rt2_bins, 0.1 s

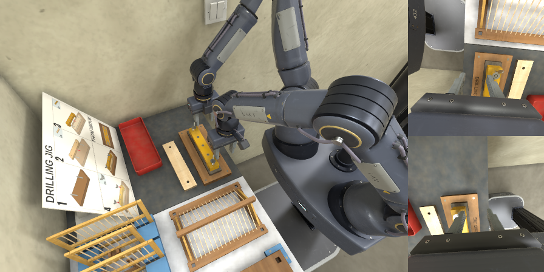R 319 -374 879, 0 0 -100, -100 0 0, 50. L 320 -202 880, 0 1 -100, 100 0 0, 50. Base. Camera 562 176 1530, -25 -57 -78, -91 42 -2

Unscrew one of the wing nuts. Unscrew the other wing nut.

0 135 128 128 128 128 128 139 135 128 128 128 128 128 140 128 128 128
